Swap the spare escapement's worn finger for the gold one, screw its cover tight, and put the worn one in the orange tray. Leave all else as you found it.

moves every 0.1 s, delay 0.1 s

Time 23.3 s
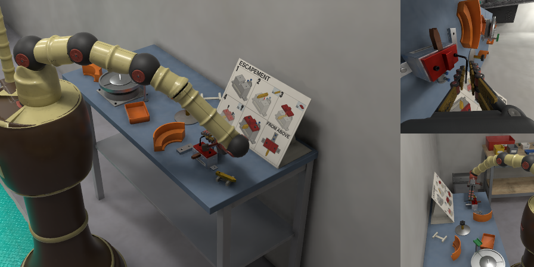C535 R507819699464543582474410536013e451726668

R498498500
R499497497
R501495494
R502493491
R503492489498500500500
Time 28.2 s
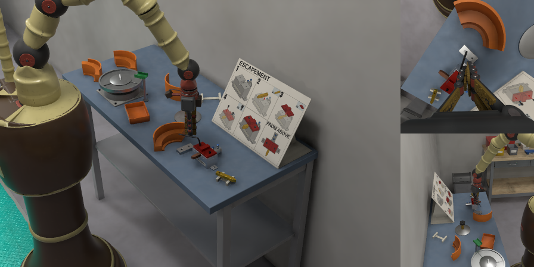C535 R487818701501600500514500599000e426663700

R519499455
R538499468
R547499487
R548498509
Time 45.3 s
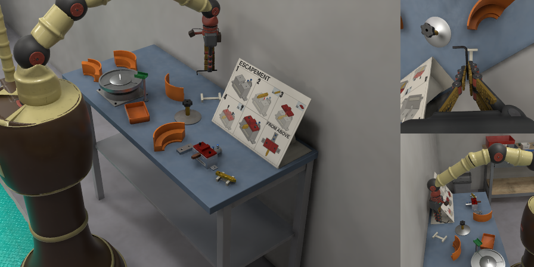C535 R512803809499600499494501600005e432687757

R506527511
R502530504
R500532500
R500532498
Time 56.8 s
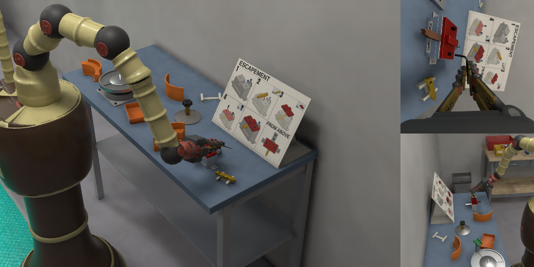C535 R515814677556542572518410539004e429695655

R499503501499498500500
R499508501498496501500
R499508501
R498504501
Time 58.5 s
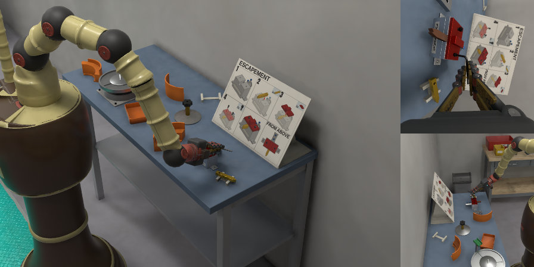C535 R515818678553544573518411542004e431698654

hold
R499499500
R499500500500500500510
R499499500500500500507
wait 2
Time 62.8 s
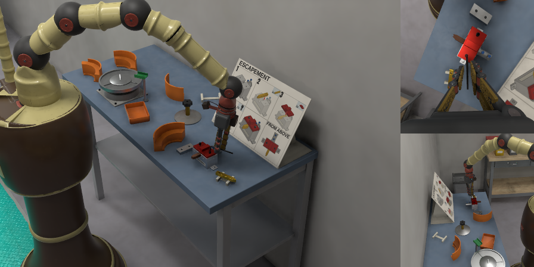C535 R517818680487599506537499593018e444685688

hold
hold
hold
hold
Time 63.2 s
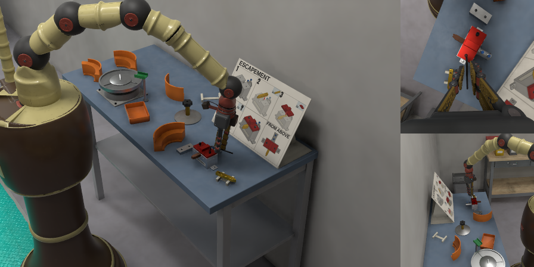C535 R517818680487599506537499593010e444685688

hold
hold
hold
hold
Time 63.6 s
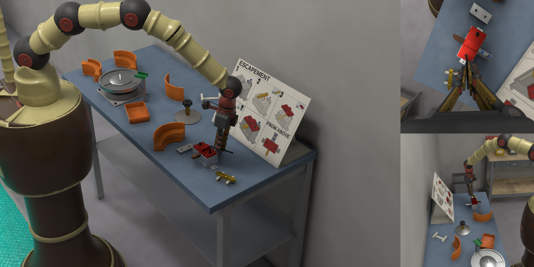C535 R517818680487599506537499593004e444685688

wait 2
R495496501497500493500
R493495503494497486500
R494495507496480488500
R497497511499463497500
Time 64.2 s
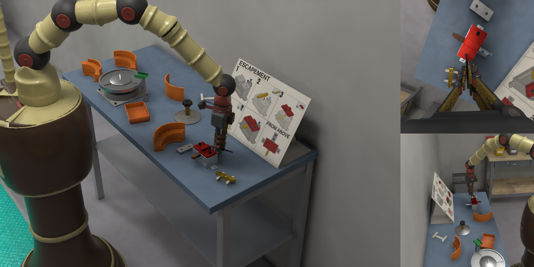C535 R516817681502600500526500597004e438676691

R499500512500455502500
R497500513501453502500
R494500512501453500500
R493499510501456499500
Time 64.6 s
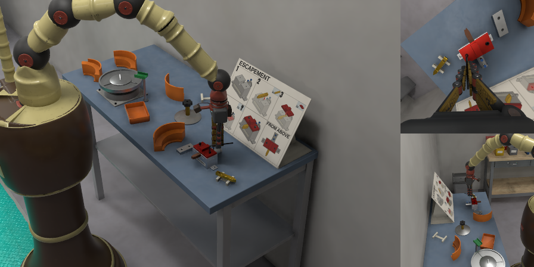C535 R516817687500600500460500592004e439676694

R494500506501472500500
R497500502500489501500
R498500500
hold
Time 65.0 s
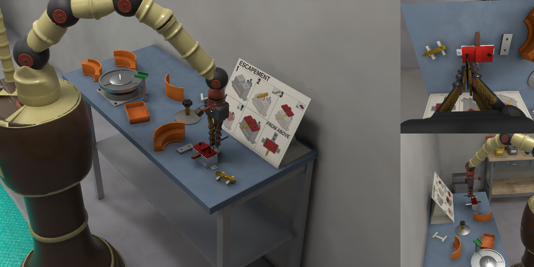C535 R515817688500600500438500579004e439676695

R498499500500500499510
R498499500500500500507
hold
hold
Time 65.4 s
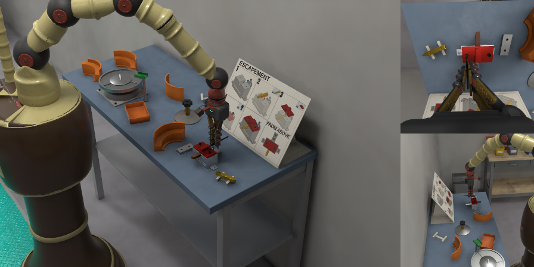C535 R515817688500600500438500579004e439676695

hold
R498499500
hold
R498494501
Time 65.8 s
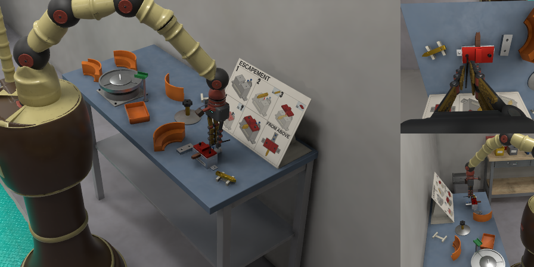C535 R515818688499600500438500579013e439676695

R498490501
R499485500
R498483500500501499505
R495488502500508499500
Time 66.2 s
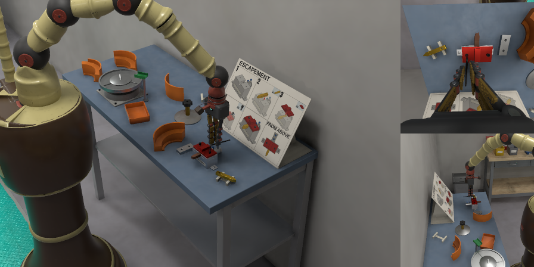C535 R515814688500600500438500579013e437673695

R491495505500517500500
R486499507500527501500
R483498509500536501500
R479497510500542500500
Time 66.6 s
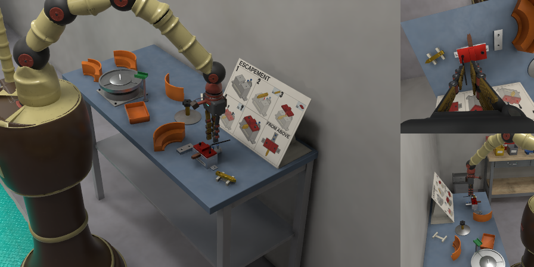C535 R510812691500600500472500596018e434670696

R477497511499546500500
R477498511500547500500
R479499511500545500500
R483504509500536501500
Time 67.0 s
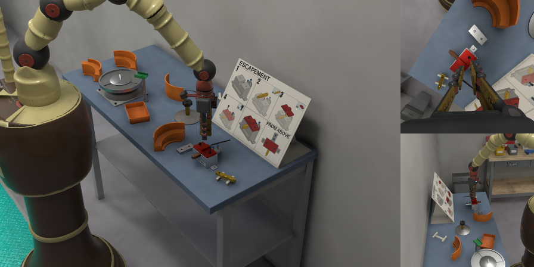C535 R501812696501600500539500592018e430665699

R487509507500525501500
R493513503500513500500
R498511501
R498506500
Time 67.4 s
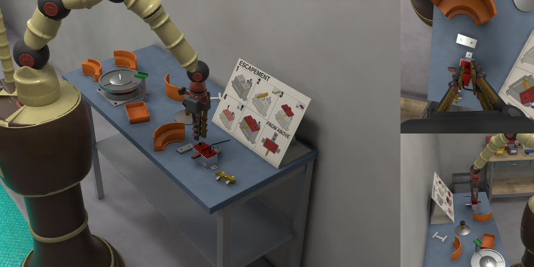C535 R498817697500600500559500581018e431667700

R498501500500500500500
hold
hold
hold
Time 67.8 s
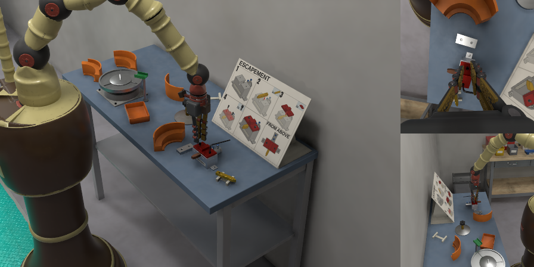C535 R498818697500600500559500581018e431668699

hold
hold
R499503501500500500497
R499508501
R499510501
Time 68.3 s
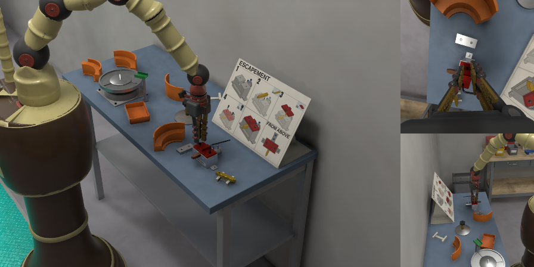C535 R498820697500600500559500581018e432669700

R499507500
R498503500500500500497
hold
R498498500500500499485
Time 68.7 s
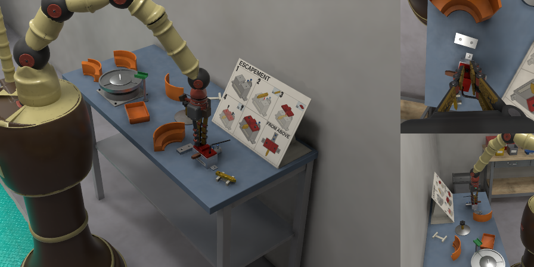C535 R498823697500600500559500581014e433671700

hold
R498498501500500500500
R499498501
hold
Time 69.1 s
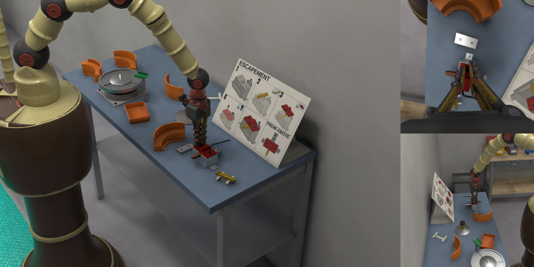C535 R498823697500600500559500581009e433671700

hold
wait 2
R498498500500477500500
R498498498501455500500
R498498498501446500500
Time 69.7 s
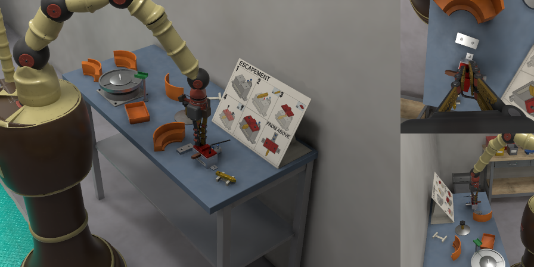C535 R498823697500600500531500595009e433671699

R498498497500445499500
R499498497500445499500
R499497497500449500500
R499496498500468500500
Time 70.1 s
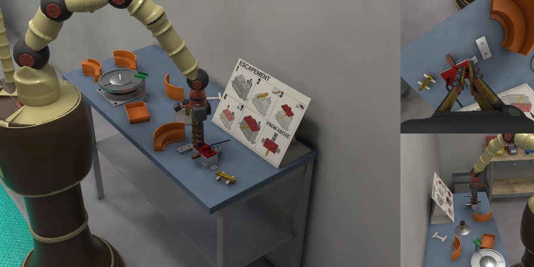C535 R498822696500600500453500589009e433671699

R499496499500488500500
hold
R499497500
hold
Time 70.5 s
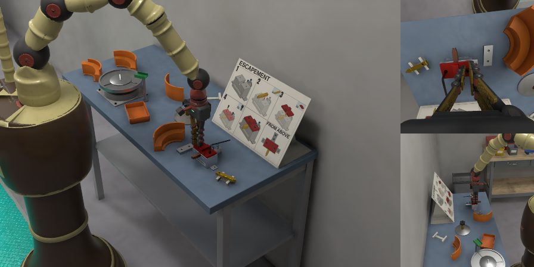C535 R498822695500600500444500583009e433670698

hold
R495498497500495500500
R491498493500490500500
R489498489500488499500
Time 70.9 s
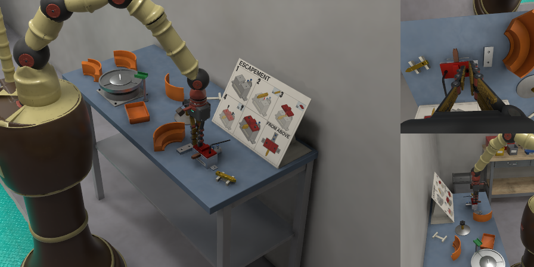C535 R497822694500600500439500579009e432670697

R489498488500487500500
R490498486500485500500
R492498483500483500500
R494499480500480500500
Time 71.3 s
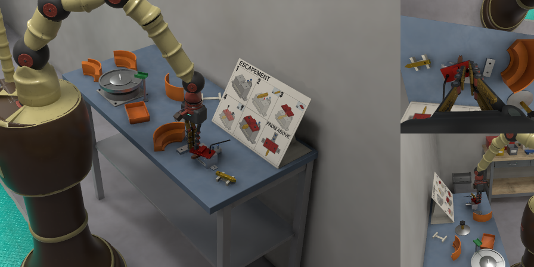C535 R493822687500600500420500560009e430668694

R496498477500479500500
R500498476500477500500
R504498475500476500500
R509499475500475500500
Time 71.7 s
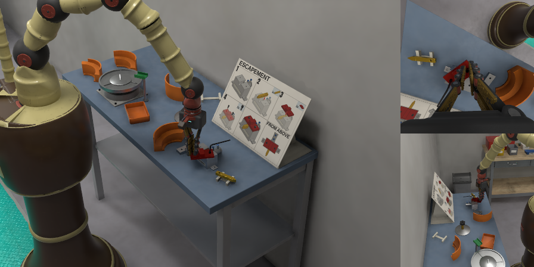C535 R494822676499600501404499529009e431669688

R514498476499474499500
R518498480499474499500
R520498484500475499500
R521498489500476500500
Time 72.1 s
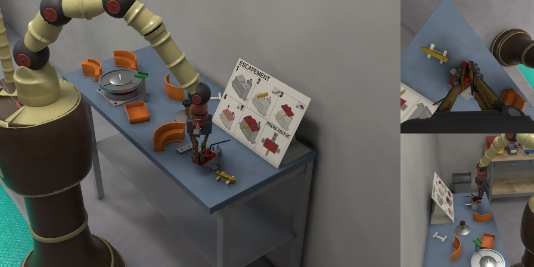C535 R502822667499600500400499491009e434674683

R522498493500478499500
R521498496500480499500
R519498499500482499500
R516498502500484499500
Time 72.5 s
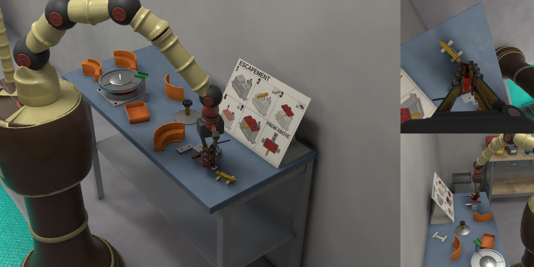C535 R512822666499600500407499463009e438679682

R514498503500485499500
R513498504500487499500
R510499505500489499500
R506500504500493499500
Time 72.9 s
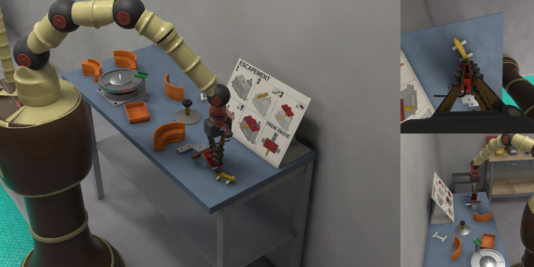C535 R517822668500600500415500447009e440682683

R501501501
R499502500
R498502500
hold
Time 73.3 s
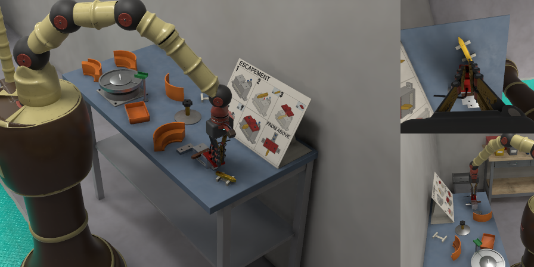C535 R517823668500600500416500446009e441683683

hold
hold
R499498500500500501510
R499498500500500501507
hold
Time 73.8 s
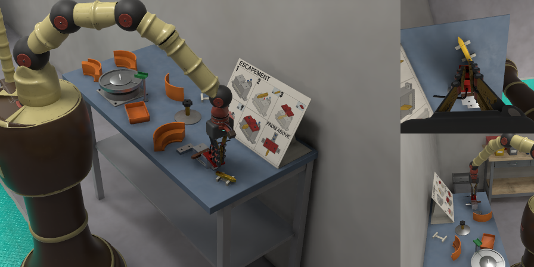C535 R517823668499600500416499446009e441684683

hold
hold
hold
R498493501
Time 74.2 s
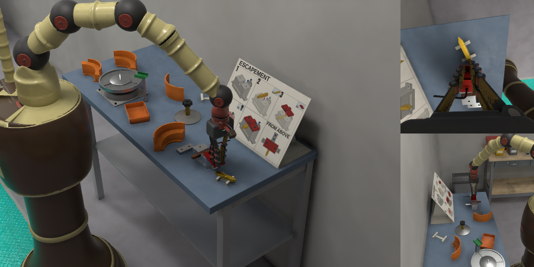C535 R517823668499600500416499446016e441684683

R498482501
R497470502500504499512
R492463504500510499500
R484469508500523500500
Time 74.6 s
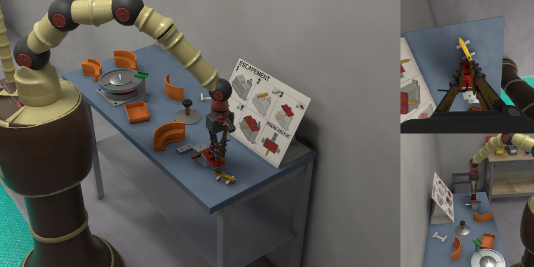C535 R516811669501600500410501456019e437676684

R476483513500540501500
R471495517500552501500
R469499519500555501500
R469499519500555501500
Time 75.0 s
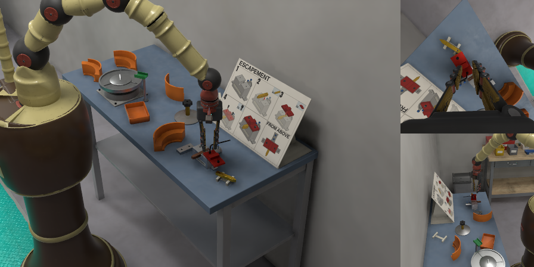C535 R505809675501600500402500519028e431667688

R469499518500555501500
R474505515500547501500
R481517510500532501500
R489524506500517501500
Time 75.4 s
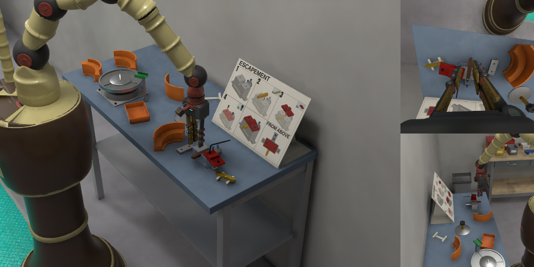C535 R494815682500600500437500578028e427664691

R495523503
R498513501500501500500
R498504500
hold
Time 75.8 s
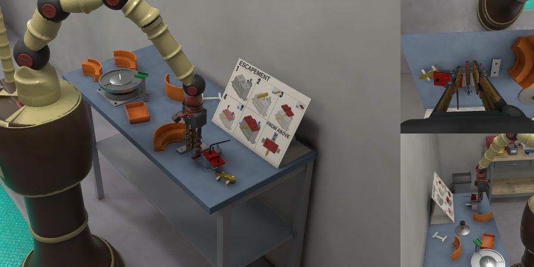C535 R494820682500600500439500579028e430668691

hold
hold
hold
hold
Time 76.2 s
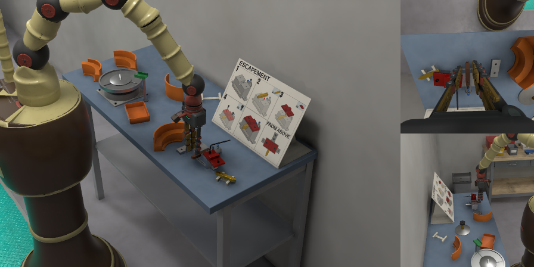C535 R494820682500600500439500579028e430668691

hold
hold
R498507501500500499497
R499515501
R499518501500500499497
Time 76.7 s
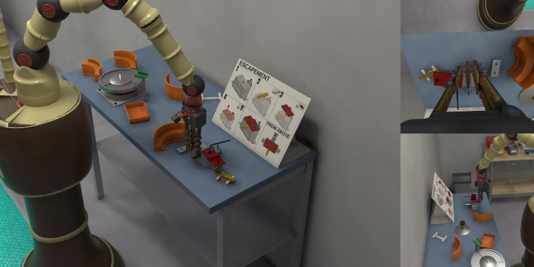C535 R494824682500600500439500579028e432671691

R499514500
R497508500
hold
hold
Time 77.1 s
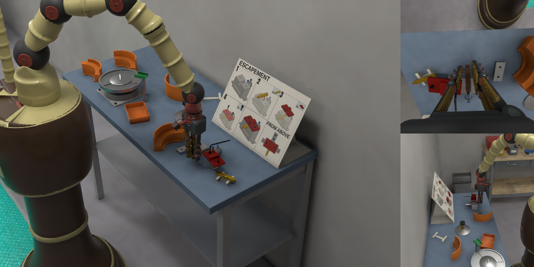C535 R494828682501600500439500579025e433673690

R498498501499500500475
hold
hold
hold
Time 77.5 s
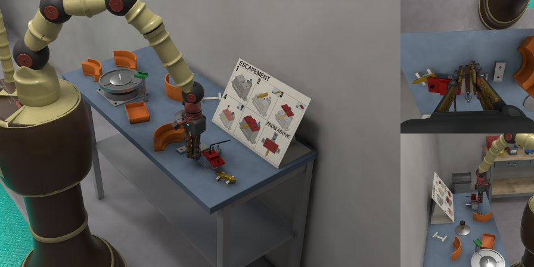C535 R494828682501600500439501579014e433674691

R499498500
hold
hold
hold
R499492500
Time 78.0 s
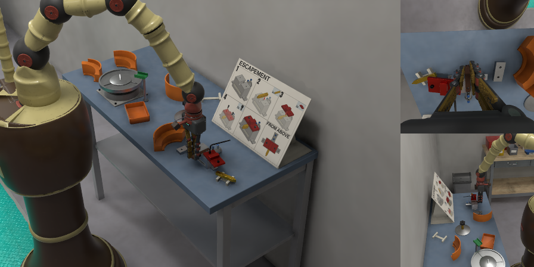C535 R494828682500600500439501579013e433674691

R499485500
R499479500
R499475500
R498467502
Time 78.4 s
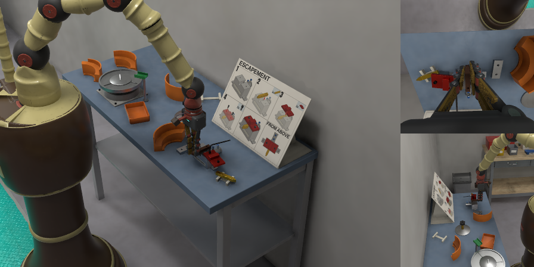C535 R494821682501600499439501579013e430668691

R495460506501499500500
R482466522501491500500
R468479540500483501500
R460491551499479501500
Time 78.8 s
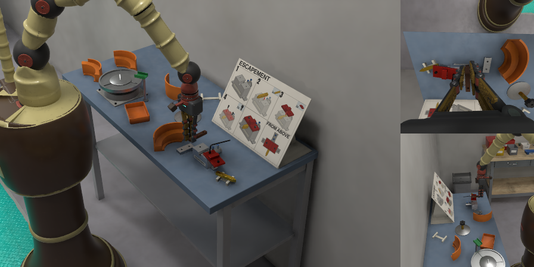C535 R487808691501600500429501571013e421657697

R459497553500478501500
R460499552501478500500
R459499551501478500500
R459498552501478501500
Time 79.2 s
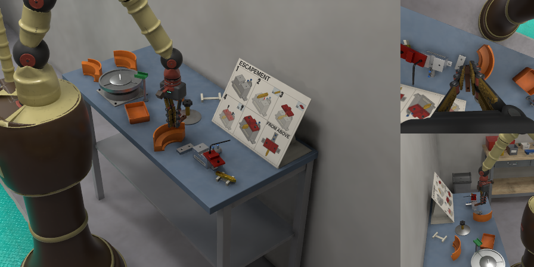C535 R470808714501600499411502545013e412651709

R458498552501478501500
R459498553501478501500
R458499553501478501500
R459499553502478501500
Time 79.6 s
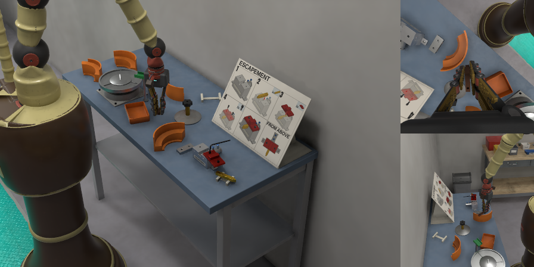C535 R453808736501600499401501514013e404647721

R459499552502478501500
R460499551501478501500
R462500548501479501500
R468505540502483501500
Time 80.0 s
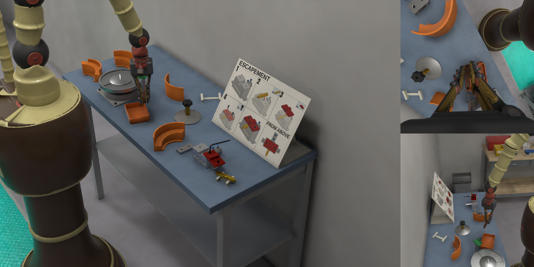C535 R434808761501600499402501478013e395646733

R477512529502488501500
R488516515502493501500
R497515504
R500509498
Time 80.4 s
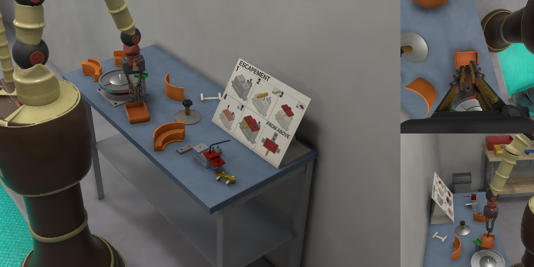C535 R430815767500600500405500470013e395650740

R500502498
hold
hold
hold
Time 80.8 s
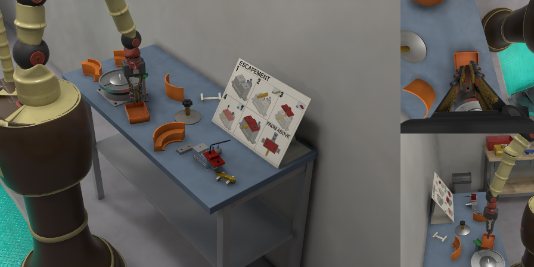C535 R429815767500600501405500470013e396651740

hold
R501499498
R502499497
R501499497
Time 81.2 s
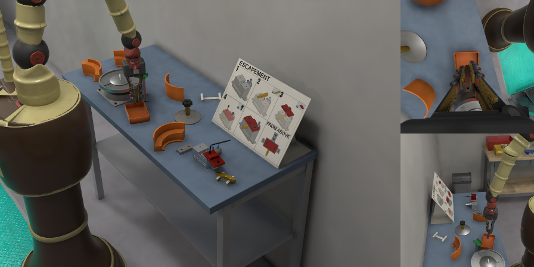C535 R430816766500600501405500470013e396651740

hold
hold
hold
R500507500
R500516500500500500500
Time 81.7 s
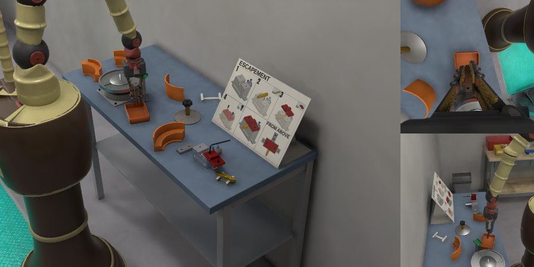C535 R430817766500600501405500470013e397652741

R499525500499500500500
R500528501
R499529500
R499525499
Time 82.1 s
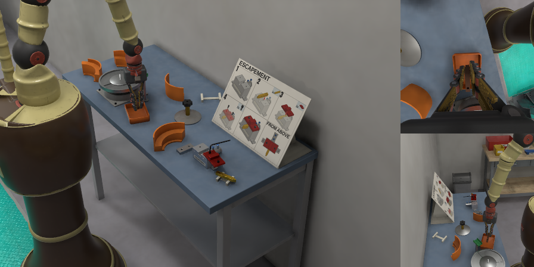C535 R430829767500600499405499470013e403661747

R499519498
R499514498
R499509498
R500506499
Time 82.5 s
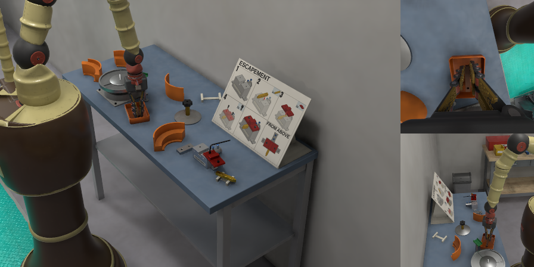C535 R430837767500600499405500470013e407667749

R500502499
R500500499
hold
hold
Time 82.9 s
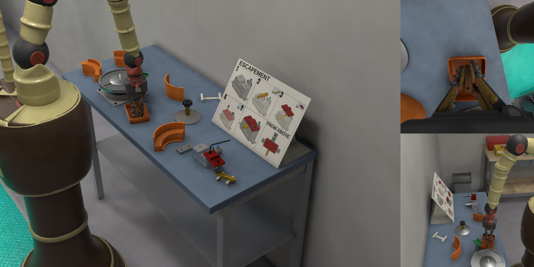C535 R430838767500600500405500470013e407668750

R500500499500500500511
hold
hold
hold
